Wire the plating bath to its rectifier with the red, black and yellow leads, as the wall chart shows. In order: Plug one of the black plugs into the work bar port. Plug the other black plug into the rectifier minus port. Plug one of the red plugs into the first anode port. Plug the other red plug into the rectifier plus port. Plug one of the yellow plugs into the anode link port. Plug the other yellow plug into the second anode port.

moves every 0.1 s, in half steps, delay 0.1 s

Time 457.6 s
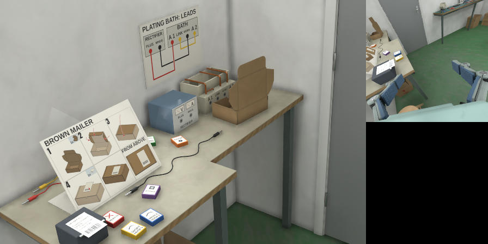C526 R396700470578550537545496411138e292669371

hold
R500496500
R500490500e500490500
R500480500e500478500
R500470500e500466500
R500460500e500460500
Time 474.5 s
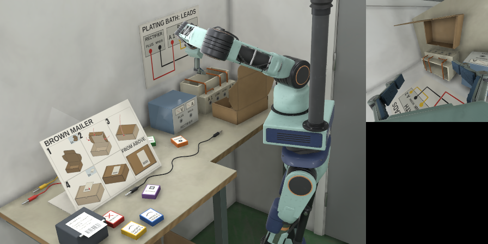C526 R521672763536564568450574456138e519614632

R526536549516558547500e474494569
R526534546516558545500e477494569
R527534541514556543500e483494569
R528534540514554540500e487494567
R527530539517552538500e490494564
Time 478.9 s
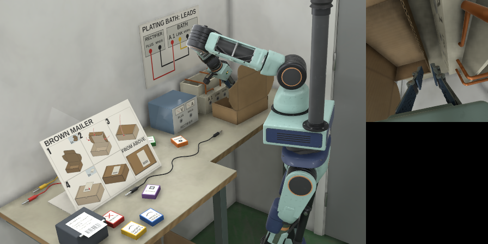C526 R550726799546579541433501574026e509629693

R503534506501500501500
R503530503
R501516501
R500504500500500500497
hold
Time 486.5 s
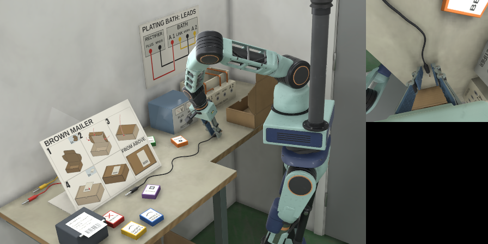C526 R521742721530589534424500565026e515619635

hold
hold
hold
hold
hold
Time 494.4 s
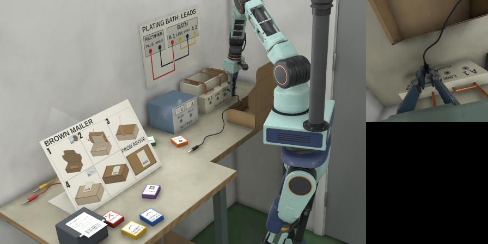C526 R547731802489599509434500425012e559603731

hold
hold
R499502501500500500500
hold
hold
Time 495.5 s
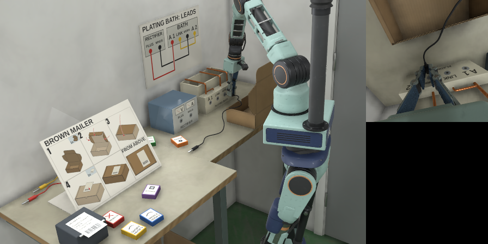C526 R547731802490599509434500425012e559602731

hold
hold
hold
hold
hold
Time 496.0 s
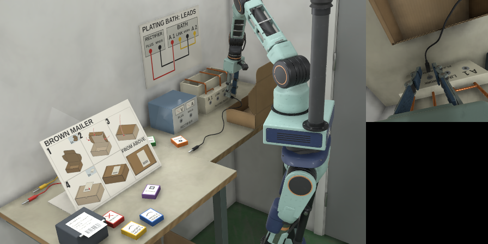C526 R547731802490599509434500425035e559602731

R499498501501500501500
R490490507507500507500
R486484509512498514500
R497482503516498518500
R511486494518500522500
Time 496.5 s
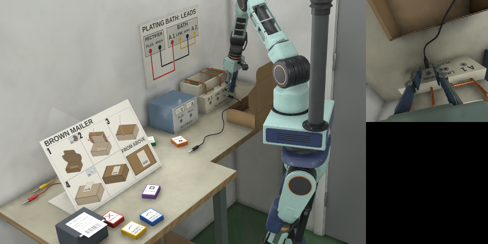C526 R545728804481597517434500424036e565598730

R519490488518500522500
R521494486516500521500
R517496488513500515500
R512496492507498510500
R506498497503498506500
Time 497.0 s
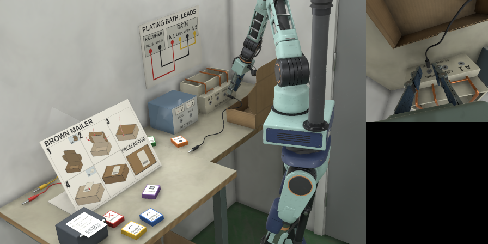C526 R549726800468590529434501425036e585593729

R503500500
hold
hold
hold
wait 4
R490510505500500500497
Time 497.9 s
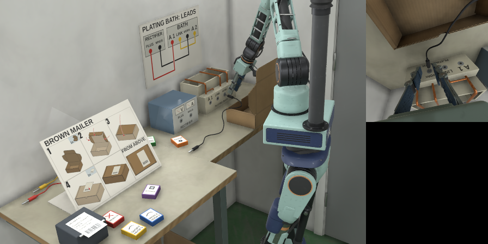C526 R549726800466589529435500424036e589593729

R481520509500500500495
R478524512
R482524511
R488522508
R492520506
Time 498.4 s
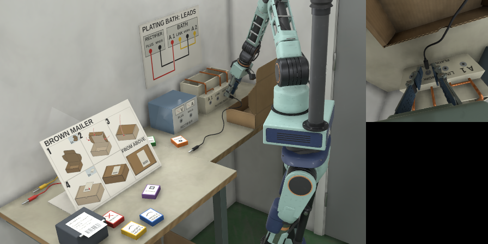C526 R545732803466589529435500424031e587598734

R494512503
hold
hold
hold
R500500500500500500470
hold
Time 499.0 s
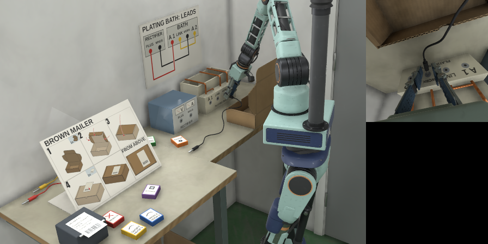C526 R544734803466589529435500424031e587599735

hold
hold
hold
hold
hold
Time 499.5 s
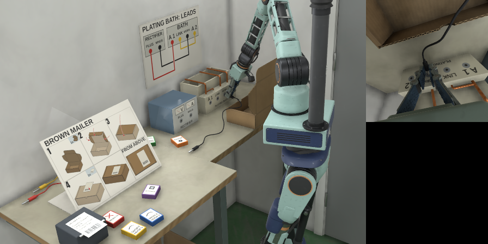C526 R544734804466589530435500424013e587599735

hold
R499496499497492497500
R497494500494486492500
R494494503495488493500
R492494503497494497500
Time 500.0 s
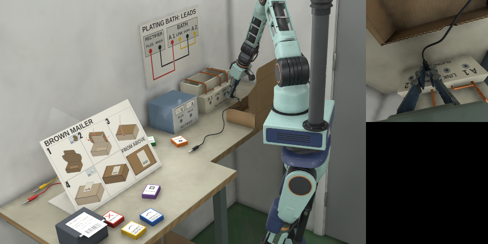C526 R545733804467591526438500421013e582599735

R489496503
R487496505501498501500
R487496505
R487496505
R486496506
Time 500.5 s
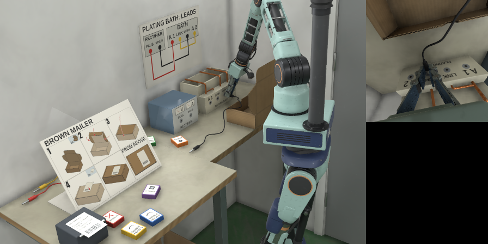C526 R544733805469592524440500420013e578600735

R486496506
R486496506
hold
R492496500
R496498499
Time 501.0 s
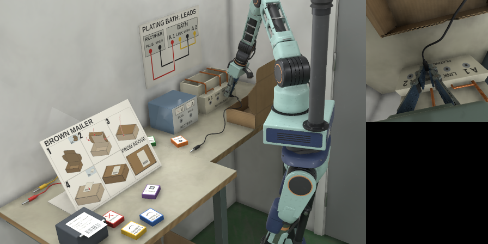C526 R543733805469592524440500420013e578600735

R500498494499498501500
R504498493
hold
hold
R501498499500500500500
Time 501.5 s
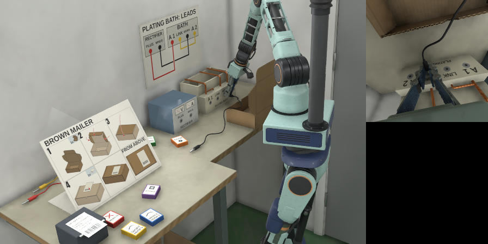C526 R543733805468592524440500420013e579600735

hold
hold
R501498499
R500500500500500500500
hold
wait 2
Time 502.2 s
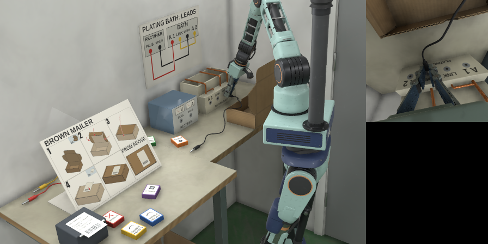C526 R543733805469592524439500421013e578600735

R500500500500500500512
hold
hold
hold
R501500499
R508500491503502503500
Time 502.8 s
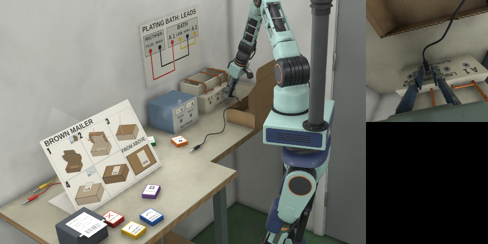C526 R543733805469592524439500421025e578600735

R514500485505506507500
R516500485506508508500
R512500490506506505500
R505500494503504503500
hold
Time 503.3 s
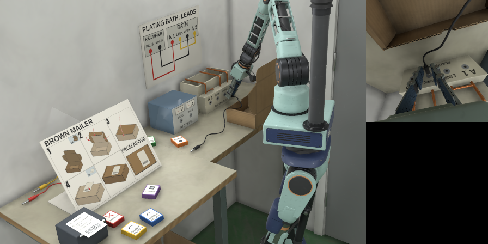C526 R546733802466589530435500424025e589598735

hold
R500502500500500500475
hold
hold
hold
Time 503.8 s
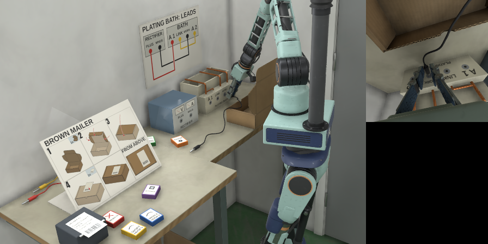C526 R546733802466589530435500424013e590598735

hold
hold
hold
hold
R497498503497498497500
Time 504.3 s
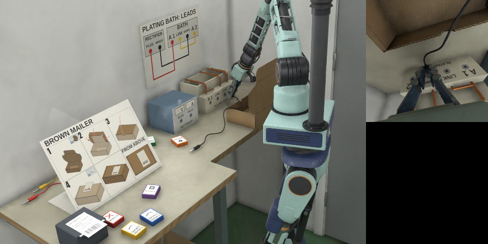C526 R546733802466589530435500424012e590598735

R493496505496498496500
R489496506
R488498508
R488498508
R483498512
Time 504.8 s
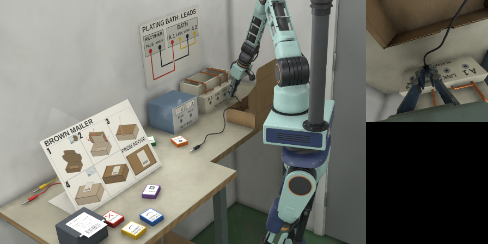C526 R546733803468591527435500424012e584598734

R482498513
R481498512
R479498514
R478498515
R481498512
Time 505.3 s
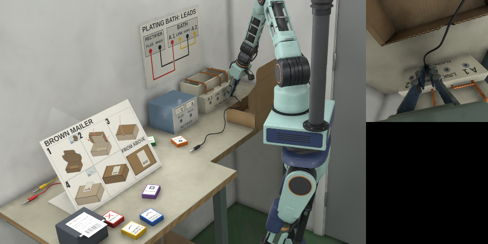C526 R544733804468591527435500424012e581599734

hold
R486498509
hold
R490498505
R496498502
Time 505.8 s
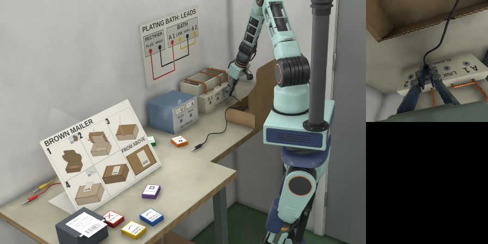C526 R543733805468591527435500424012e581599735

R499498499501500501500
R501498496500500500500
R504498496
hold
hold
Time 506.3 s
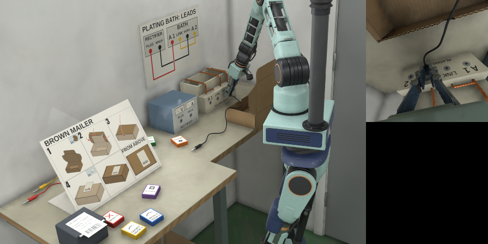C526 R543733805468591528435501424012e581599735

R501498499500500500500
hold
hold
hold
R500500500
hold
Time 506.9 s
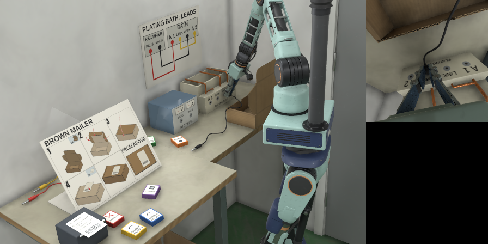C526 R543733805468591528435501424012e581599735

hold
hold
R500500500500500500522
hold
hold
hold
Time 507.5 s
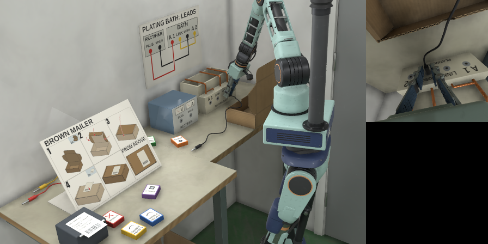C526 R543733805468591528435501424029e581599735

hold
hold
R501496499
R505484488499498501500
R506476479500492503500
R499478466503482503500
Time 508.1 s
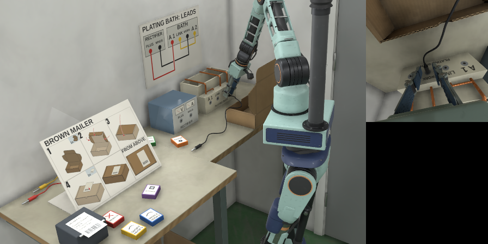C526 R544730803466590527437500422035e584597733

R490486458503472503500
R484492455502466504500
R484492455502464507500
R484492455502462507500
R483492454502462507500
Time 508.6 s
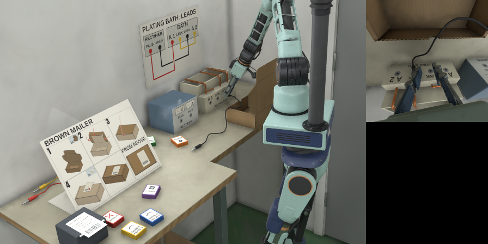C526 R541727792457588519460500408035e592595731

R477494446502462507500
R473496437502464507500
R466498425500462506500
R464500421499462504500
R463502422499462504500
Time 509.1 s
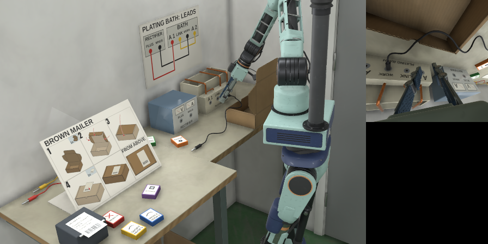C526 R532726773447585501498500400035e599594731

R466504425499464504500
R463506419499464504500e485502505
R460508414497464503500e479502505
R461510412499464501500e480506506
R465512408499466501500e480506506
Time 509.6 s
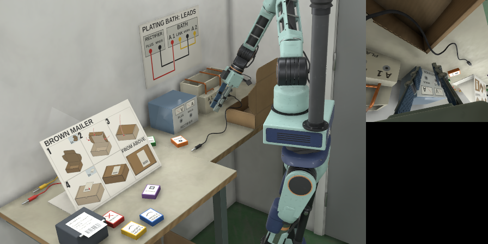C526 R523727753447583484528500404035e597595731

R465512405497466503500e476508508
R466516404497468503500e474510511
R468516408499472501500
R470516409499474501500
R470516412497474503500
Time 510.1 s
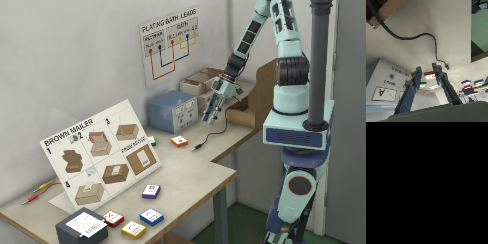C526 R513731725453582467557500418035e589598734

R470516415497472503500
R473516418497474503500
R473514423499478501500
R481510444499484501500
R489508462499490501500
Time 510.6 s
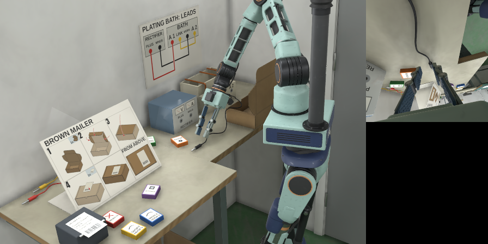C526 R506735705459580456573500432035e579603737

R494504480
R497502492
hold
hold
hold
hold
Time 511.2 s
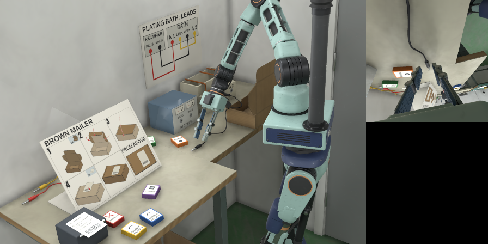C526 R505736702460580455574500433035e578604738

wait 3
R495508493500498500497
R491518486500498500496
R491522486
R494520489
R495518493
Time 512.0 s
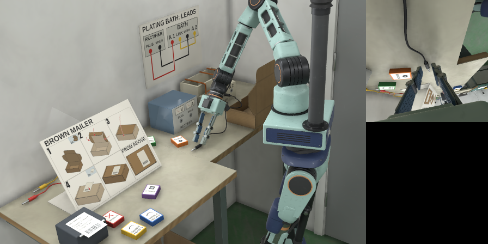C526 R503740700460580455575500434031e575608741

R497518494
R497512497
R499506499
R500502500501500499497
hold
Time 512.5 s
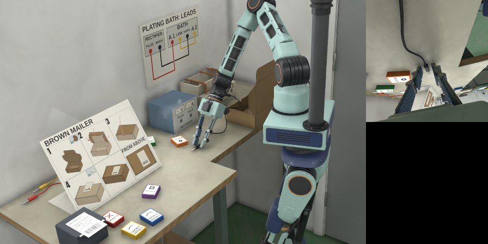C526 R503742699460580455575500434030e574610742

R499502501500500500470
R499502501
hold
hold
hold
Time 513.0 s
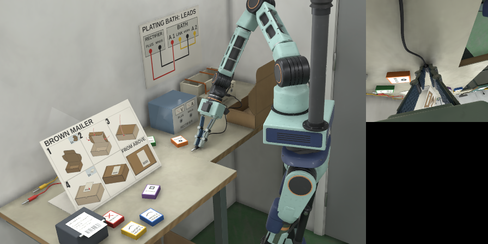C526 R502742699460580455575500434013e574611742

hold
R501492501
R502480504500502500500
R503474508501510499500
R505476515504520496500
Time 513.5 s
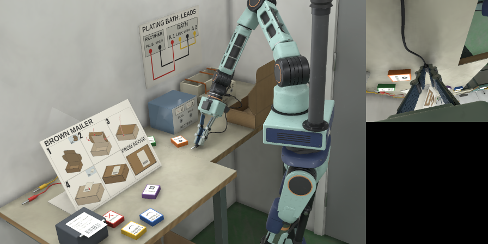C526 R503739700459580456573500432012e576607740

R505480518505528494500
R505484521507532493500
R507484522507532493500
R508486524505534491500
R508486527505534491500
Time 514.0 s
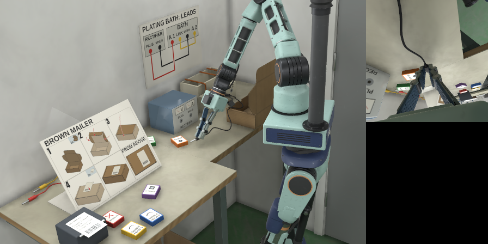C526 R505734706455586474550500413012e580599734

R507486531505534491500
R508488532502534491500
R508492529501536493500
R505496527503536494500e511496497
R504498525503534494500
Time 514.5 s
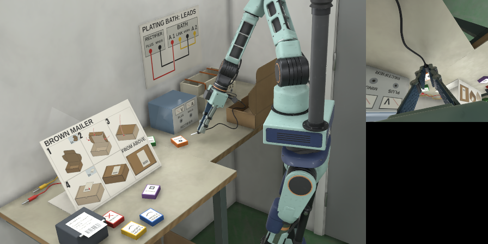C526 R507732714456589491519500402012e582594730

R505498527500534494500
R504498528500536494500
R503498532500536497500
R500498535501534501500
R500498538503534506500
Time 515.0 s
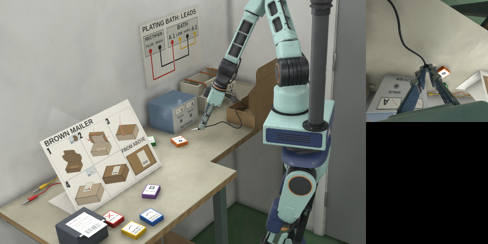C526 R508732722459591505487500401012e583594730

R500498535502536507500e537536537
R499498537503536508500e537540537
R499500543503534508500e531540534
R500504544503534511500e530546536
R503504541506532514500e531554537
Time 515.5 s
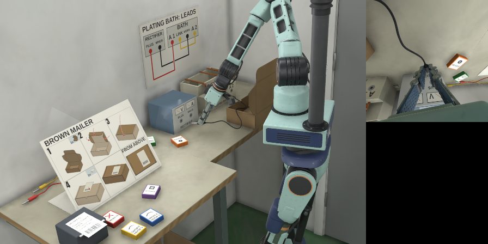C526 R508732733457588521455500411012e592604739

R503504532511530515500e527558539
R504504531509528514500e518556533
R502502527509522511500e511544524
R502502521506516508500e505530515
R500502511e503518508
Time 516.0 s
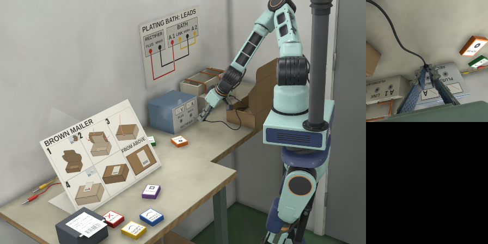C526 R508732740454580538436500423012e597617747

R500502506501504501500
hold
hold
hold
R500500500
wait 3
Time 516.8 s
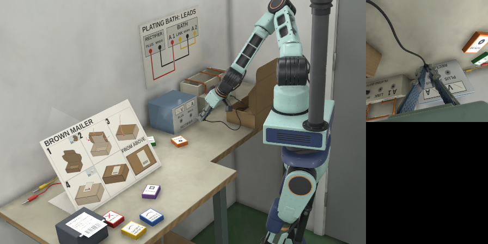C526 R508733741454580539435500424012e597618747

hold
R496498507500498500500
R492498514
R491498516499498499500
R488500513
R488500510
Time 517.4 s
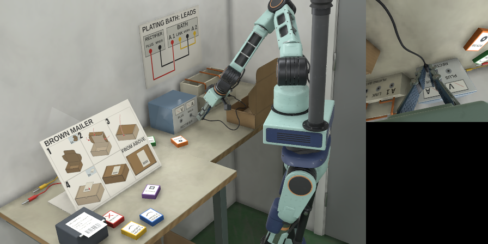C526 R506732744454580538436500423012e596616746

R489500509
R488498510
R488500510
R488500510e497506503
R489500509501500501500
